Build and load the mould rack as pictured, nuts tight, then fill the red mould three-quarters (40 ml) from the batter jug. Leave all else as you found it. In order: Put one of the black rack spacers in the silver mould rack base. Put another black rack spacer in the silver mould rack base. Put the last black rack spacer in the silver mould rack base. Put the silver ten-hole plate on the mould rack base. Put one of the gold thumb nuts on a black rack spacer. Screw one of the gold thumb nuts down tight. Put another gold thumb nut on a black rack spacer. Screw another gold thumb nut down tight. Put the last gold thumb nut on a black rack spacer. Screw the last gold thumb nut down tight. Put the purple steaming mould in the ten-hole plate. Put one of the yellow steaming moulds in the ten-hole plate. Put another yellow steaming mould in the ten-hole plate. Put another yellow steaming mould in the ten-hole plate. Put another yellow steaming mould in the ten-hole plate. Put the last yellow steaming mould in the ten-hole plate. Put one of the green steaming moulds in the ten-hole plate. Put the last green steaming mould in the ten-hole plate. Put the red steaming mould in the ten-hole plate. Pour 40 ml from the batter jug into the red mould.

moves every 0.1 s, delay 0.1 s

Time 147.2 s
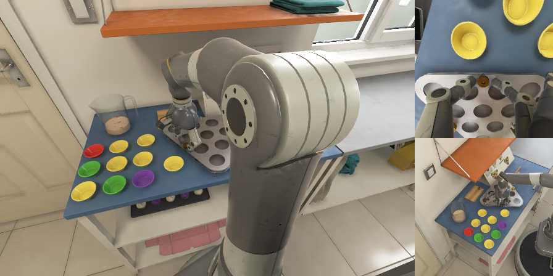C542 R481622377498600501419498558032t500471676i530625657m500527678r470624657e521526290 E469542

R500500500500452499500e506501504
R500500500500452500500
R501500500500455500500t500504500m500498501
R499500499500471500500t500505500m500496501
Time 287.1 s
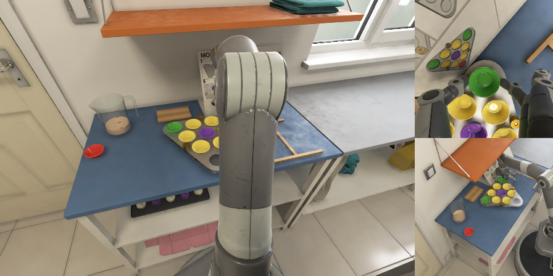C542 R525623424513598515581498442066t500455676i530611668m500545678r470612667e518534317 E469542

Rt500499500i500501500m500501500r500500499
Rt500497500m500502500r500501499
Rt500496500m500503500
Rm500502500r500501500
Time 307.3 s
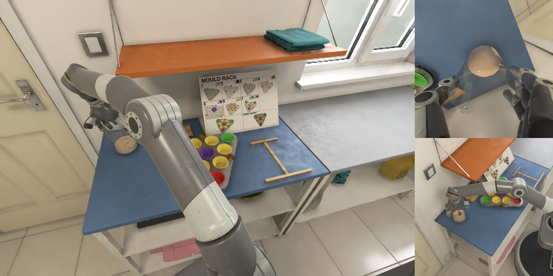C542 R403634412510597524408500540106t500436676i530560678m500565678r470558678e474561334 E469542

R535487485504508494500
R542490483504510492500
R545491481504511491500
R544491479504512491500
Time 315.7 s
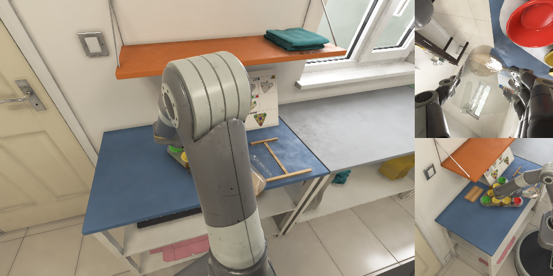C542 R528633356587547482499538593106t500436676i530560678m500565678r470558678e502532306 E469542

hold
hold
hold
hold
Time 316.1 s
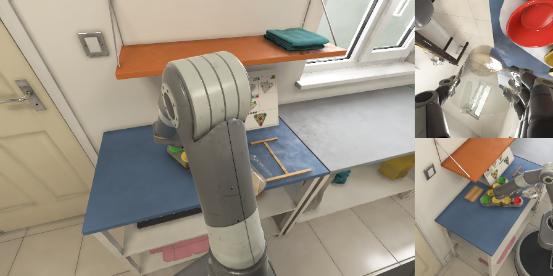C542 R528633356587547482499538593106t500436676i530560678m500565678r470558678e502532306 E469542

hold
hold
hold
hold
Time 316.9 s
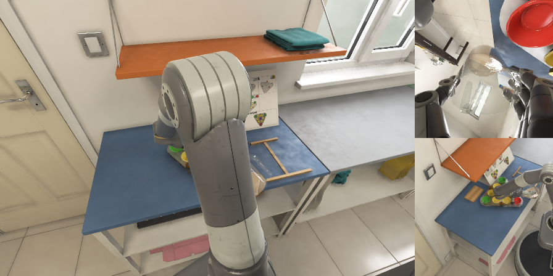C542 R528633356587547482499538593106t500436676i530560678m500565678r470558678e502532306 E469542

hold
hold
hold
hold
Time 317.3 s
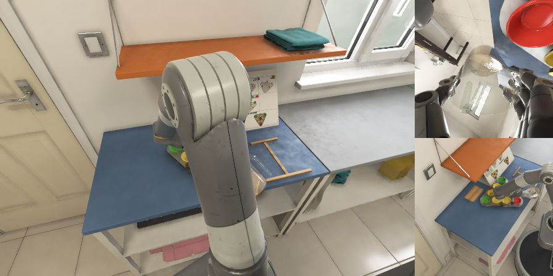C542 R528633356587547482499538593106t500436676i530560678m500565678r470558678e502532306 E469542

hold
hold
hold
hold
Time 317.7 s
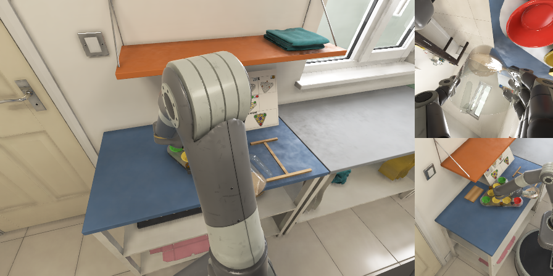C542 R528633356587547482499538593106t500436676i530560678m500565678r470558678e502532306 E469542

hold
hold
hold
hold
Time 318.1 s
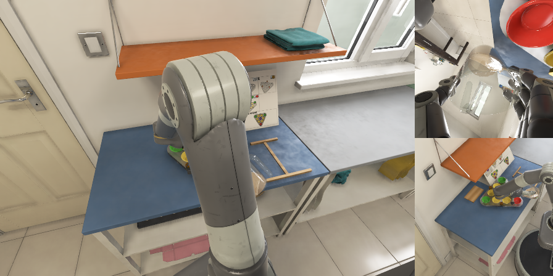C542 R528633356587547482499538593106t500436676i530560678m500565678r470558678e502532306 E469542

hold
hold
hold
hold
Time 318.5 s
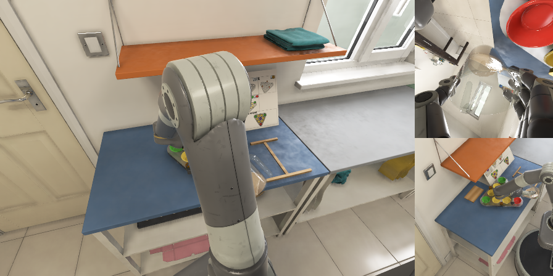C542 R528633356587547482499538593106t500436676i530560678m500565678r470558678e502532306 E469542

hold
R498499501499500495500
R497498501497500491500
R496499502496500489500
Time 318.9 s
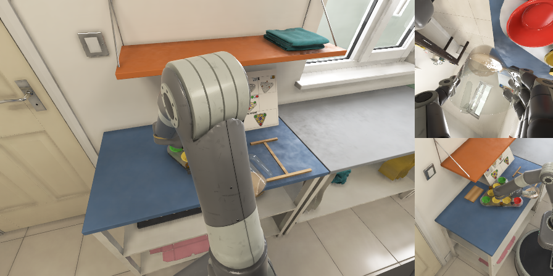C542 R527633357589543482500539592106t500436676i530560678m500565678r470558678e499534309 E469542

R496499501496500488500
R495499501495500488500
R495499502495500489500
R496500502496500489500
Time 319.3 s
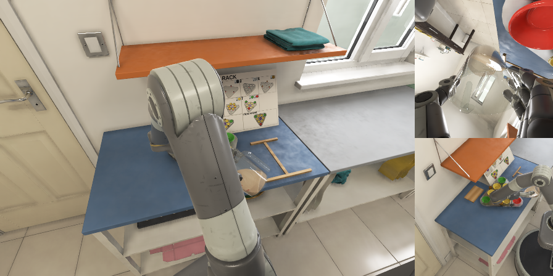C542 R526632357594526479507544589106t500436676i530560678m500566678r470558678e491539316 E469542

R496500501496500489500
R495500501496500489500
R496500502496500490500
R497500501498500494500
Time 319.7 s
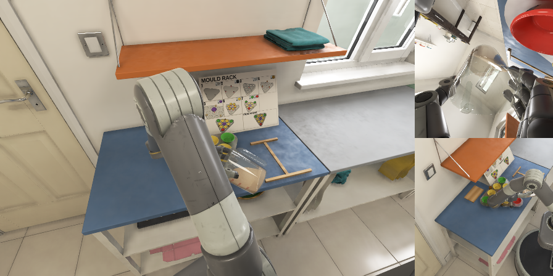C542 R524632358597510478515547587106t500436676i530560678m500566678r470558678e483546322 E469542

hold
hold
hold
hold
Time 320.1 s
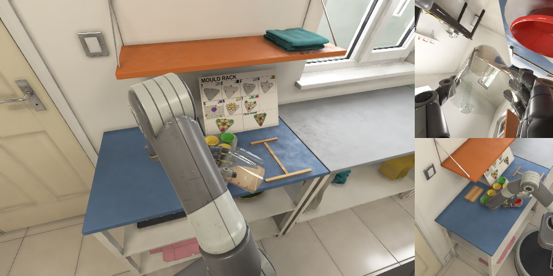C542 R523632358597507478516547587106t500436676i530560678m500566678r470558678e482547322 E469542

hold
hold
hold
hold
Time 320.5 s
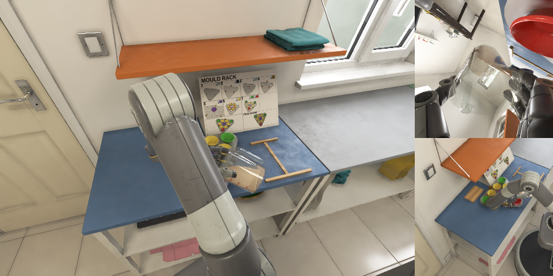C542 R523632358597507478516547587106t500436676i530560678m500566678r470558678e482547322 E469542

hold
hold
hold
hold
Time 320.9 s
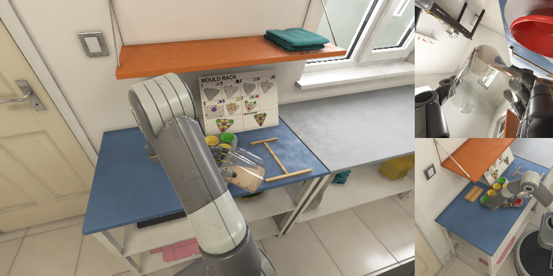C542 R523632358597507478516547587106t500436676i530560678m500566678r470558678e482547322 E469542

hold
hold
hold
hold
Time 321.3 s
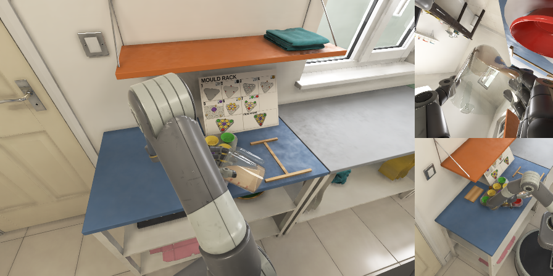C542 R523632358597507478516547587106t500436676i530560678m500566678r470558678e482547322 E469542

hold
hold
hold
hold
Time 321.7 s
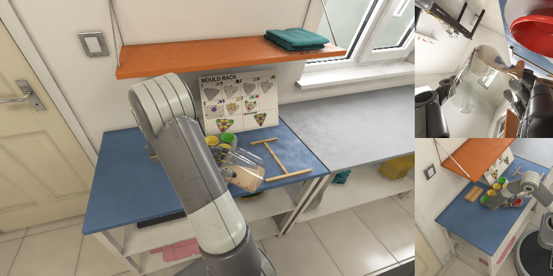C542 R523632358597507478516547587106t500436676i530560678m500566678r470558678e482547322 E469542

hold
hold
hold
hold
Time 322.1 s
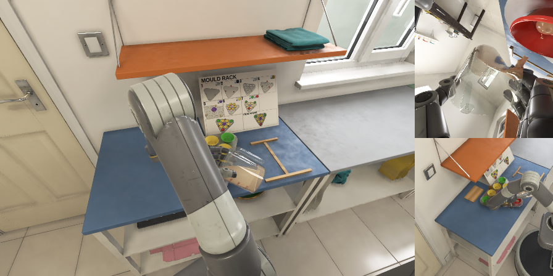C542 R523632358597507478516547587106t500436676i530560678m500566678r470558678e482547322 E469542

hold
hold
hold
hold
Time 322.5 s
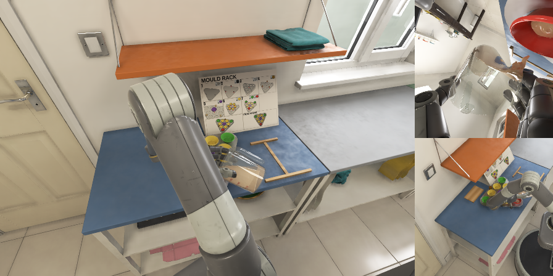C542 R523632358597507478516547587106t500436676i530560678m500566678r470558678e482547322 E469542

hold
hold
hold
hold
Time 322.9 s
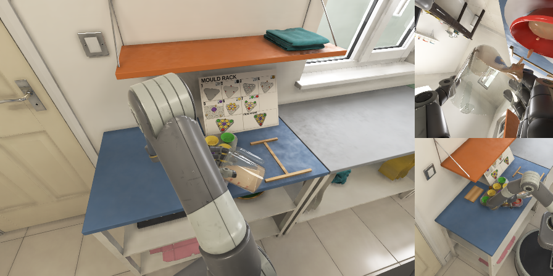C542 R523632358597507478516547587106t500436676i530560678m500566678r470558678e482547322 E469542

hold
hold
hold
hold
